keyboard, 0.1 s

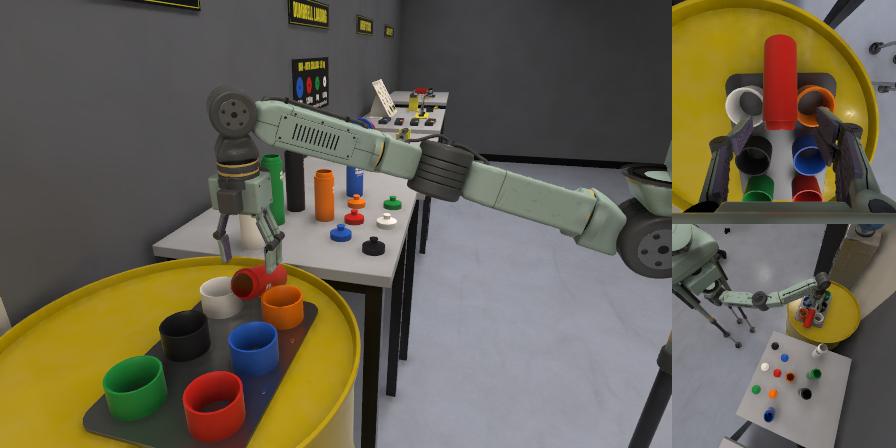R -149 328 639, 1 100 5, 96 0 -28, 78. Base. Camera 452, 0 39 92, 100 0 0

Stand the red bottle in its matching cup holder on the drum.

> a1 f7 w2
